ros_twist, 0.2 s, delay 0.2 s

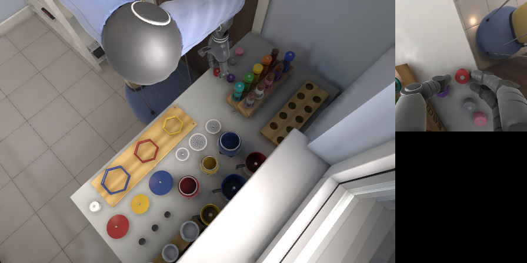R 513 17 818, 0 -1 -100, -88 48 0, 41, tips 0 -32 177, 15 31 178, -15 31 178. Base. Camera 866 -471 1655, -26 24 -94, 76 65 -4

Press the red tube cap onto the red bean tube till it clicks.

twist: {linear: {x: 0.004, y: 0.001, z: -0.012}, angular: {x: 0.00, y: 0.00, z: 0.00}}
gripper: {position: 0.014}
thumb: {thumb_x: 0.000, thumb_y: 0.018, thumb_z: 0.000}
index: {index_x: 0.000, index_y: -0.018, index_z: 0.000}
middle: {middle_x: 0.000, middle_y: -0.022, middle_z: -0.001}
cmd_vel: {linear: {x: 0.000, y: 0.000}, angular: {z: 0.00}}
